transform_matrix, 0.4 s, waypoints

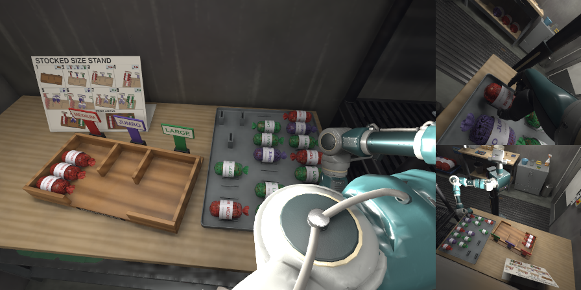R -11 -470 877, -1 -1 -100, -52 86 0, 41, tips 15 8 124, 15 85 126, 6 44 74, -10 40 66, -22 40 59. Base. Head -55 48. Camera 94 -71 1473, 38 -55 -74, -82 -57 0
matrix: -0.855 -0.518 -0.014 -0.011 -0.518 0.855 -0.007 -0.470 0.015 0.001 -1.000 0.877; gripper: 0.041; thumb: 0.015 0.008 0.124; index: 0.015 0.085 0.126; middle: 0.006 0.044 0.074; ring: -0.010 0.040 0.066; little: -0.022 0.040 0.059
base: 0.000 0.000 0.000
head: -0.960 0.838

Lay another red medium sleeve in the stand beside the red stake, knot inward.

matrix: -0.855 -0.519 -0.013 -0.012 -0.519 0.855 -0.008 -0.470 0.016 0.000 -1.000 0.863; gripper: 0.032; thumb: 0.015 0.015 0.124; index: 0.015 0.079 0.126; ring: -0.010 0.041 0.066
head: -0.958 0.837
